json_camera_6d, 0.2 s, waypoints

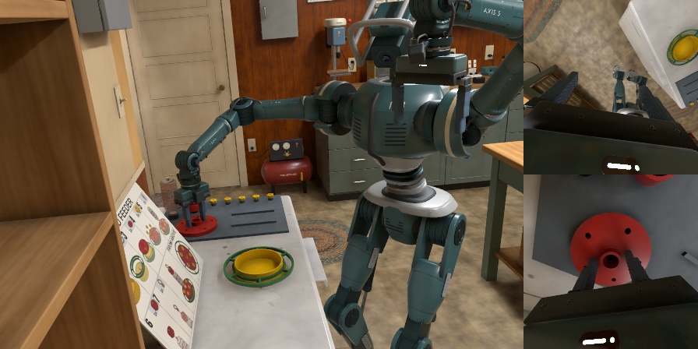R -219 152 1461, 8 94 34, 70 -30 65, 50. L 307 -97 815, 8 94 34, -67 -20 72, 110. Base. Camera 653, -8 -94 -34
{"right": {"position": [-0.219, 0.152, 1.461], "rotation": [-0.711, -0.186, 0.678, 0.699, -0.296, 0.652], "gripper": 0.050}, "left": {"position": [0.307, -0.097, 0.815], "rotation": [-0.739, 0.284, -0.611, -0.669, -0.199, 0.716], "gripper": 0.110}, "base": [0.000, 0.000, 0.000]}

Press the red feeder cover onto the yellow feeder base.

{"right": {"position": [-0.218, 0.153, 1.461], "rotation": [-0.711, -0.186, 0.678, 0.699, -0.295, 0.652], "gripper": 0.050}, "left": {"position": [0.307, -0.097, 0.815], "rotation": [-0.739, 0.284, -0.611, -0.669, -0.199, 0.716], "gripper": 0.110}, "base": [0.000, 0.000, 0.000]}
